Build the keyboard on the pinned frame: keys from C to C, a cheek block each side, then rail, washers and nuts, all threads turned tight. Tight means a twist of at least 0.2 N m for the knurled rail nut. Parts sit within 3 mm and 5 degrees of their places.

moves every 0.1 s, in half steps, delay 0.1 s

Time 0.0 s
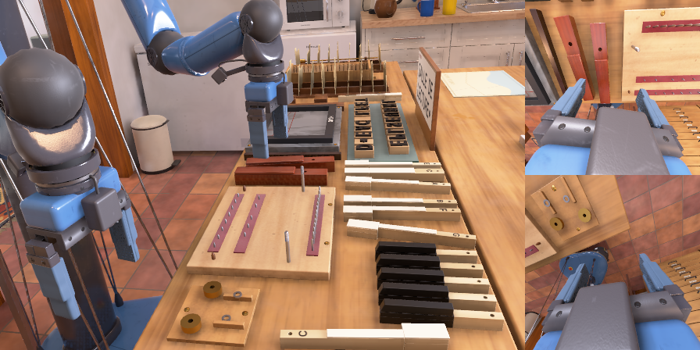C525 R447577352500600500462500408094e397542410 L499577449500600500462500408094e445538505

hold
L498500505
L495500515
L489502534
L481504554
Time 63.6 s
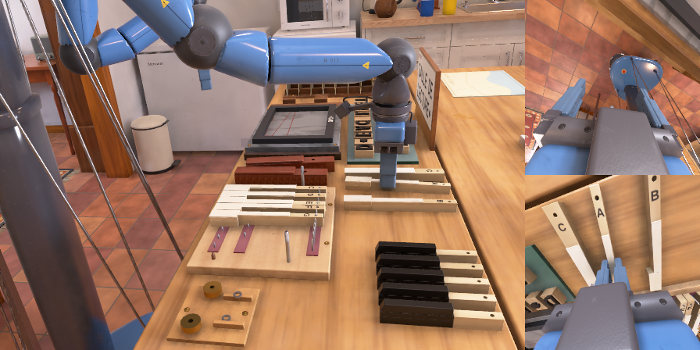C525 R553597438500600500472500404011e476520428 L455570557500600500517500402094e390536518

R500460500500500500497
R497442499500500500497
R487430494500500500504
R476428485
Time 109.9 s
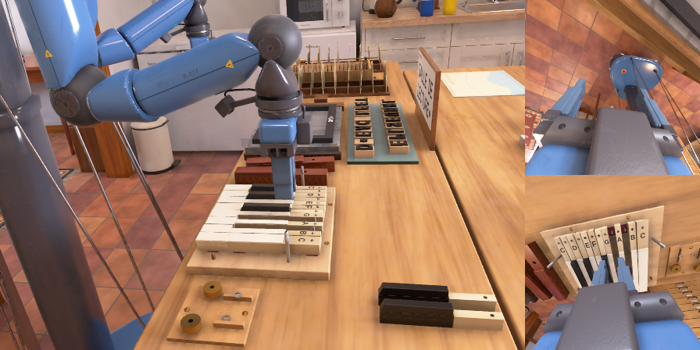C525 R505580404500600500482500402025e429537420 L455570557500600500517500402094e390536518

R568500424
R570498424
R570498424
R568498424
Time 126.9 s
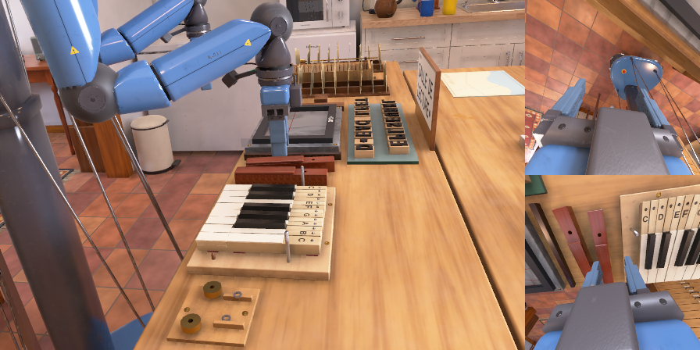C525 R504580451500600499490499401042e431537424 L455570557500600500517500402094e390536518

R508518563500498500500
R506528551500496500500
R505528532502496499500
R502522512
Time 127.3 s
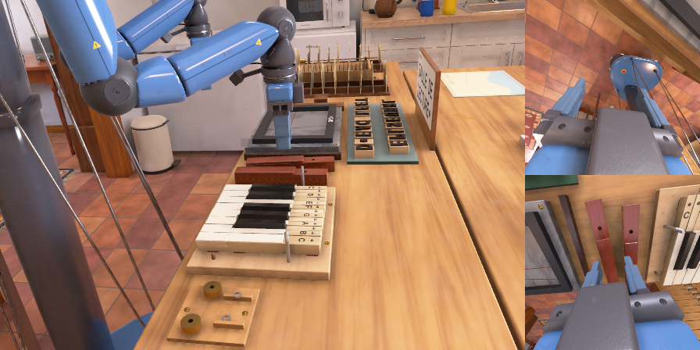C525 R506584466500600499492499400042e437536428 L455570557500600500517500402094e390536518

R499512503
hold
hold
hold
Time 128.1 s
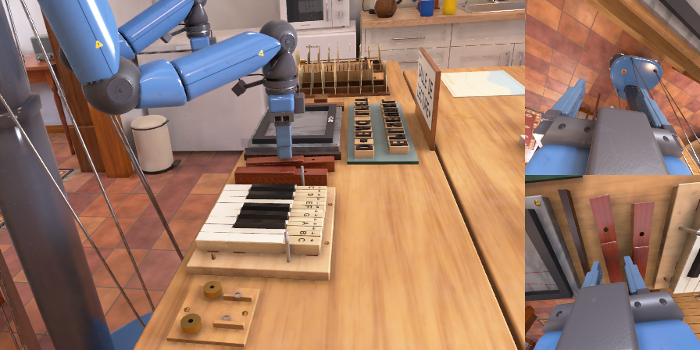C525 R506590468500600500493500400042e437536428 L455570557500600500517500402094e390536518

R500522500
R500518500
hold
R500502500
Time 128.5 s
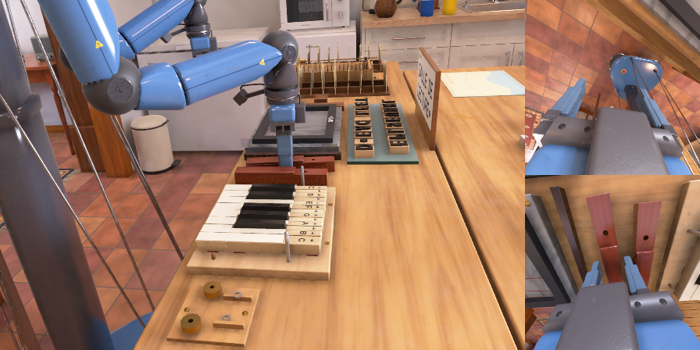C525 R506594468500600500493500400042e437536428 L455570557500600500517500402094e390536518

R500500500500500500479
hold
hold
hold
hold
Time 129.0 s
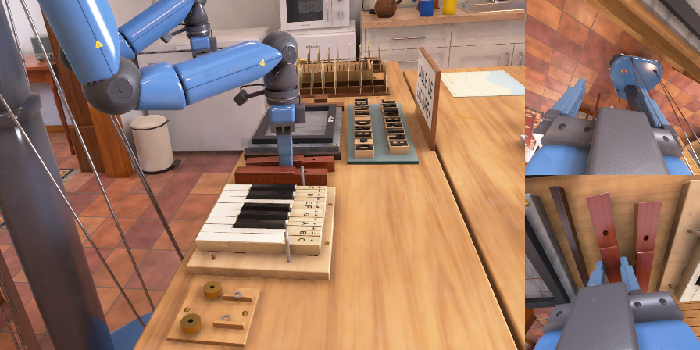C525 R506594468500600500493500400029e437536428 L455570557500600500517500402094e390536518

hold
R500498500500500500492
R500490500
R500478500
R500458500
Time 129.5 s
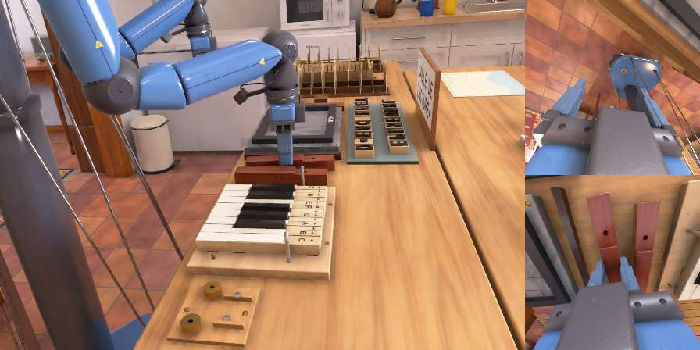C525 R506593468500600500493500400029e437536428 L455570557500600500517500402094e390536518

R499440498
R496426489
R492426473500502500500
R487448447500506500500
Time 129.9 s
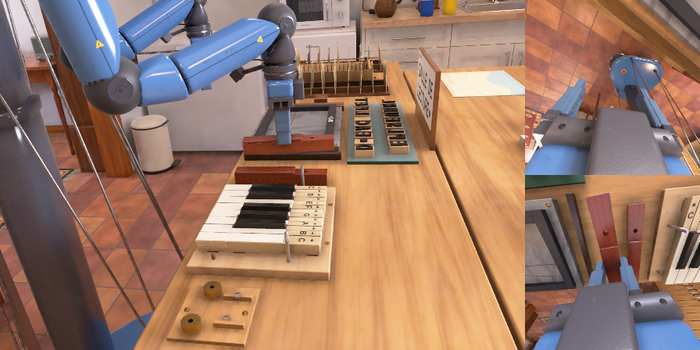C525 R506579466500600500493500400029e437536428 L455570557500600500517500402094e390536518

R482472426500508500500
R480488420498508501500
R482498428498506501500
R487502445498504501500
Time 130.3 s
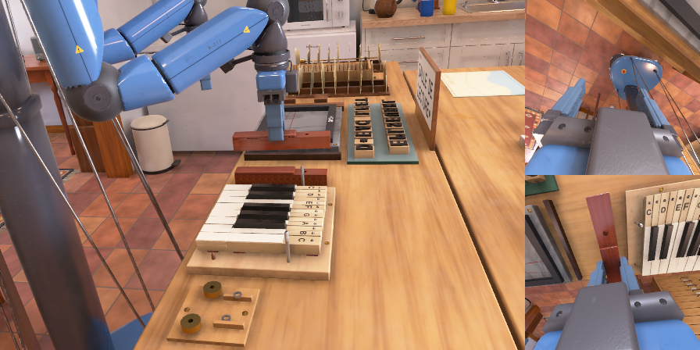C525 R502574451500600500487500401029e431537424 L455570557500600500517500402094e390536518

R490502459500504500500
R492500467499504498500
R493502469
R492506473498504501500
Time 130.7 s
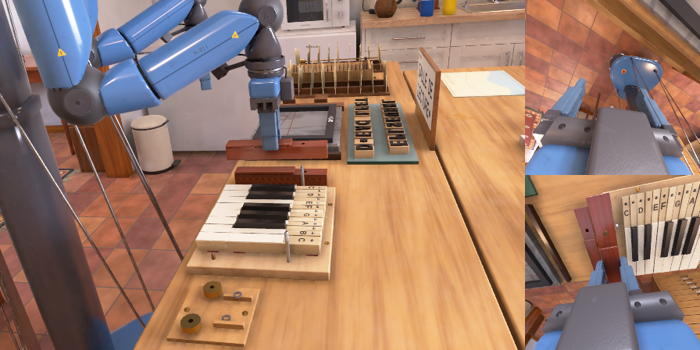C525 R499574442500600500484500401029e425537421 L455570557500600500517500402094e390536518

R495508481
R497506491500502500500
hold
R500498500
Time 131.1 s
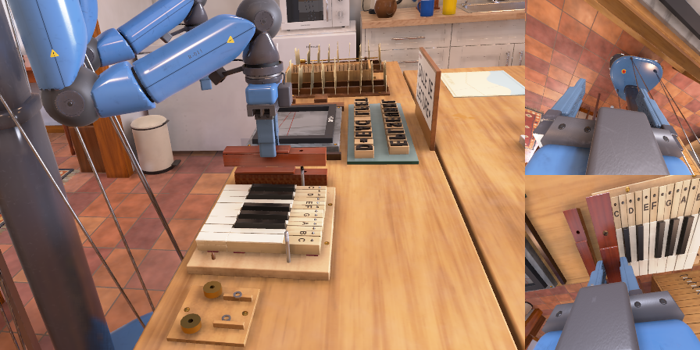C525 R498576438500600500482500402029e423537421 L455570557500600500517500402094e390536518

hold
hold
R500504500
R502508499
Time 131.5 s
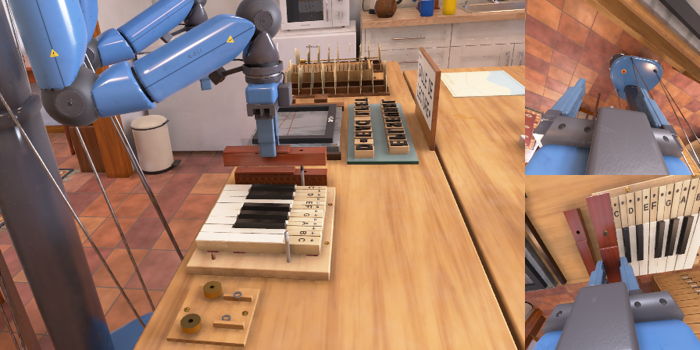C525 R498575438500600500482500402029e423537421 L455570557500600500517500402094e390536518

R500510500
R500512500
R500514500
R500516500
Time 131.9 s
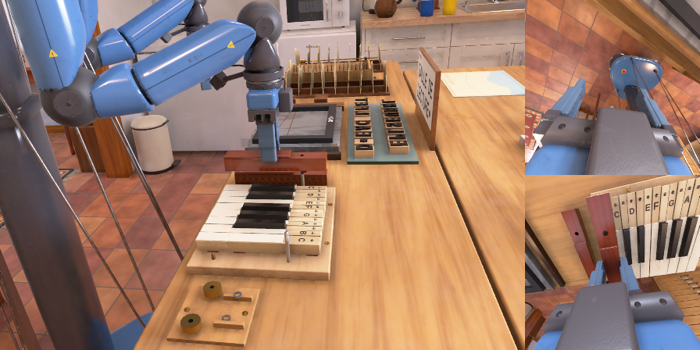C525 R499578438500600500482500402029e423537421 L455570557500600500517500402094e390536518

R500520500
R500524500
R500524500
R500524500
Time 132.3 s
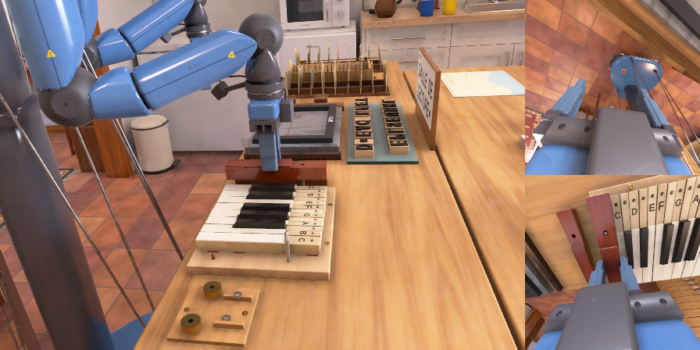C525 R499583438500600500482500402029e422537420 L455570557500600500517500402094e390536518

R500524500
R500524500
R500520500
R500516500
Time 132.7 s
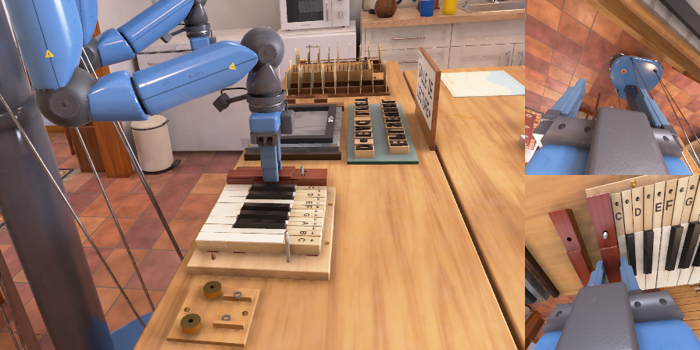C525 R499589438500600500482500402029e421537420 L455570557500600500517500402094e390536518

R500510500
hold
hold
R500500500500500500510
R500500500500500500505
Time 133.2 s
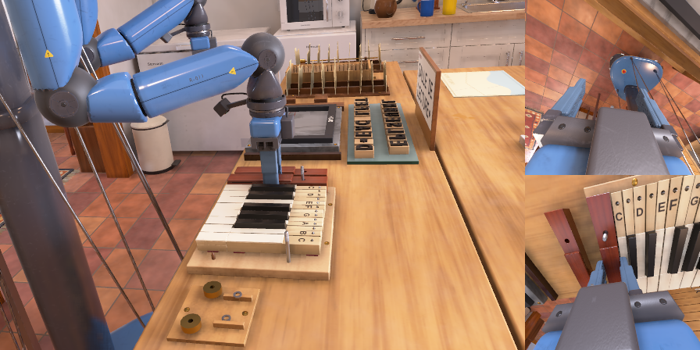C525 R499590438500600500482500402029e421537420 L455570557500600500517500402094e390536518

hold
hold
R500494500
R500484500
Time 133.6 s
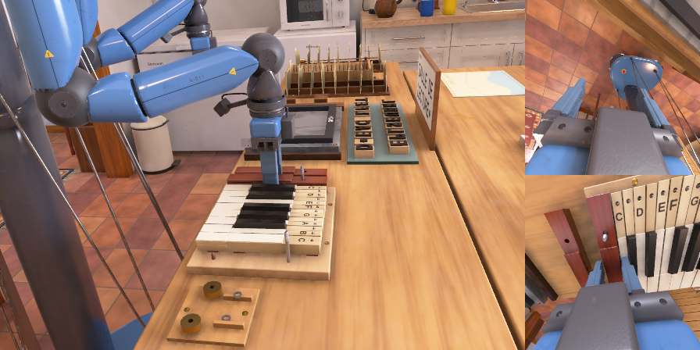C525 R499590438500600500482500402034e421537420 L455570557500600500517500402094e390536518

R500470506500500500508
R500454517
R504454535
R508470557
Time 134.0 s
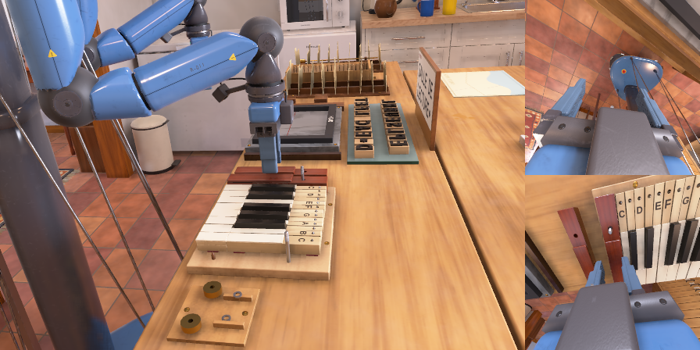C525 R499583441500600500482500402036e422537421 L455570557500600500517500402094e390536518

R507496568
R506520559
R504530541
R502528518
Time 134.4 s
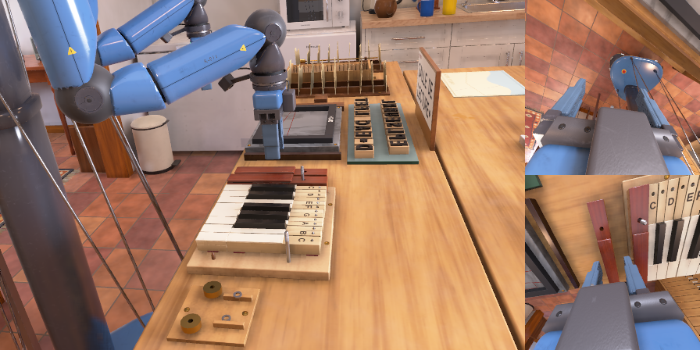C525 R501583454500600499482499402042e428537423 L455570557500600500517500402094e390536518

R499518504
R500508500
hold
hold
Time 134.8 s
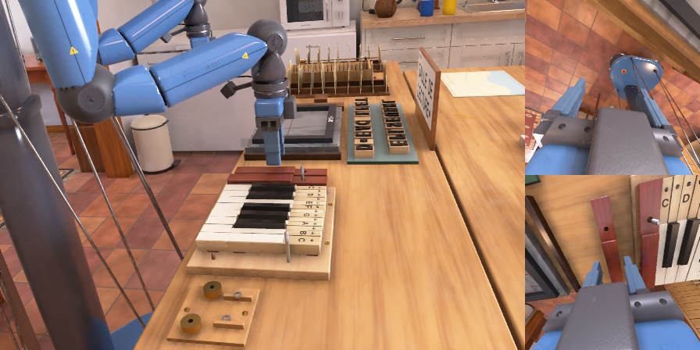C525 R501587455500600500482500402042e428537423 L455570557500600500517500402094e390536518

hold
R500510500
R498520501
R497524499
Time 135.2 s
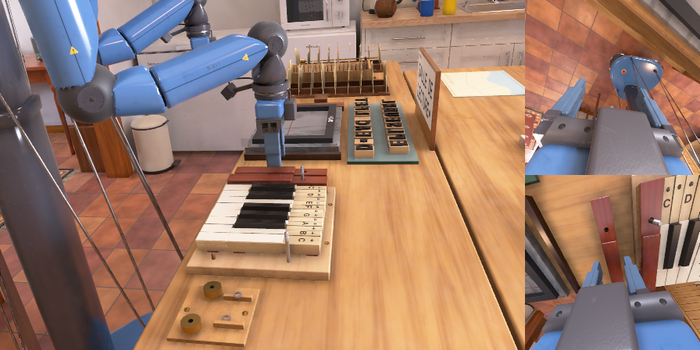C525 R501588455500600500482500402042e428537423 L455570557500600500517500402094e390536518

R499524498502498499500
R500522500
R500518500
R500510500
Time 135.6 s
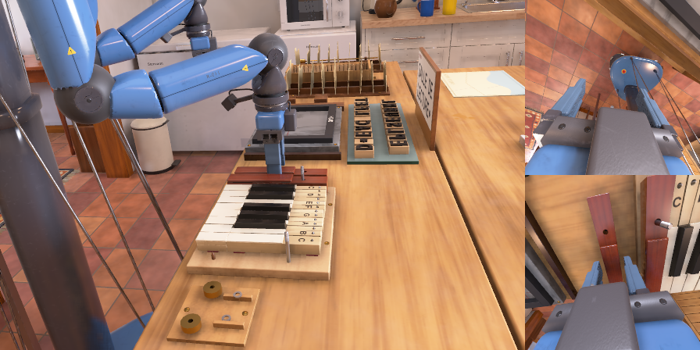C525 R501593455500600501483501401042e427537423 L455570557500600500517500402094e390536518

hold
hold
R500498500500500500479
hold
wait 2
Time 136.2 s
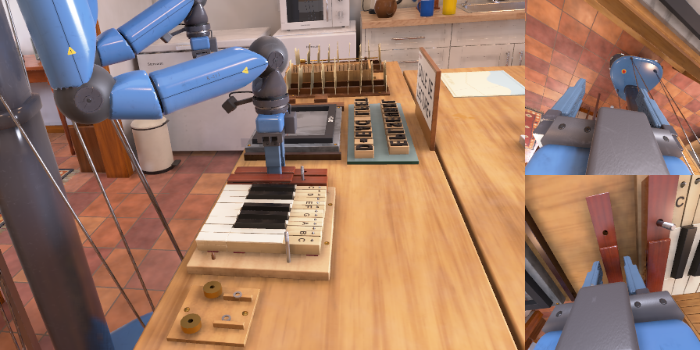C525 R501594455500600500483500401035e427537423 L455570557500600500517500402094e390536518

R500500500
hold
R500494500
R500484500
R500466500
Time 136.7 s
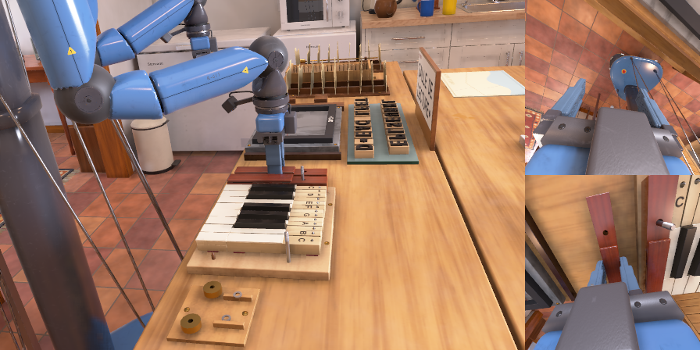C525 R501594455500600500483500401029e427537423 L455570557500600500517500402094e390536518

R500444500
R498428490
R495422474
R492438450
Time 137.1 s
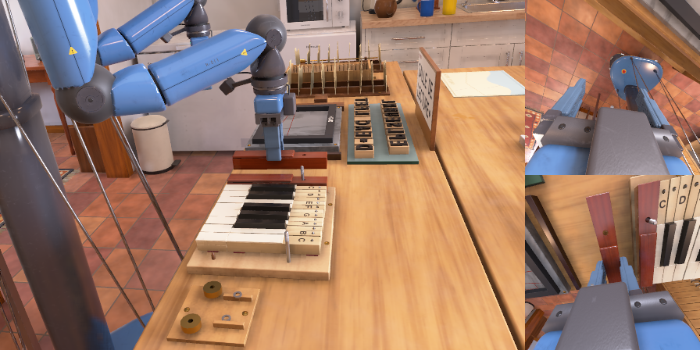C525 R501583454500600501483501401029e428537423 L455570557500600500517500402094e390536518

R487466424
R484488404
R483498393
R482500390
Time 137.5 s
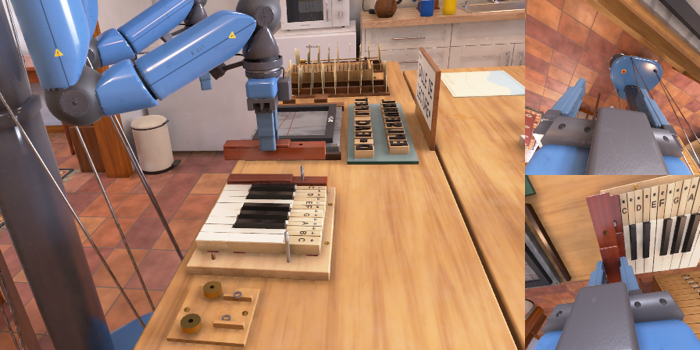C525 R498574439500600501483501401029e423537421 L455570557500600500517500402094e390536518

R483502389497502499500
R483502389
R483500389
R484500395
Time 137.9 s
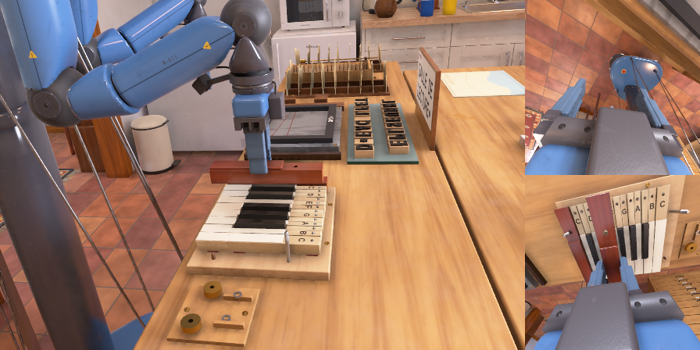C525 R494574415501600501482501402029e417537421 L455570557500600500517500402094e390536518

R485500405
R489500421
R492500441
R493502458
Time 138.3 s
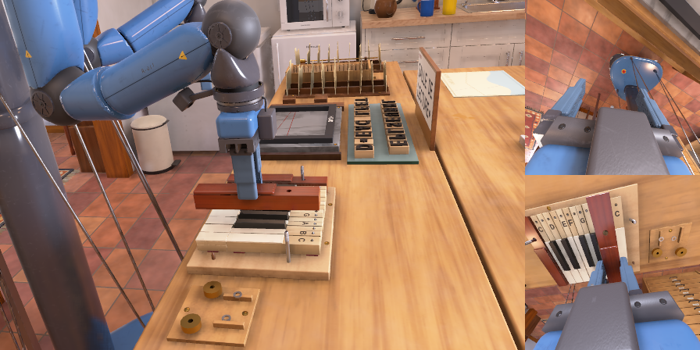C525 R490574395501600501482501402029e419537423 L455570557500600500517500402094e390536518

R495502462
R497504467498500501500
R498508475
R496508484
